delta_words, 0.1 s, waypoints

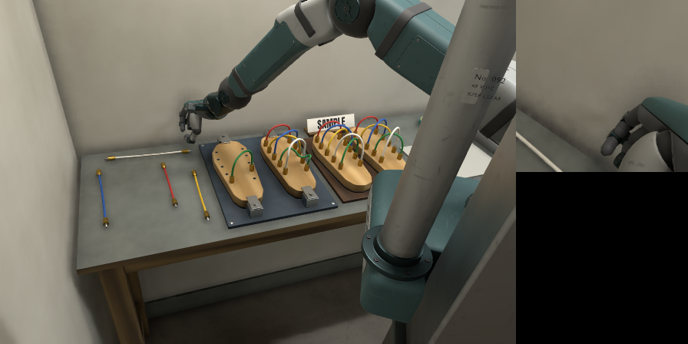R -164 566 869, -37 93 -8, -41 -9 91, 12, tips 18 28 106, 18 66 108, 6 44 74. Base. Camera 612, 4 61 79, 100 -6 0

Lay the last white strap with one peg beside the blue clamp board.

R right 1 down 16 near 2 tipnear 5 cw 6 tipleft 4 open 1t500500500i500500500m500500501 B500500500
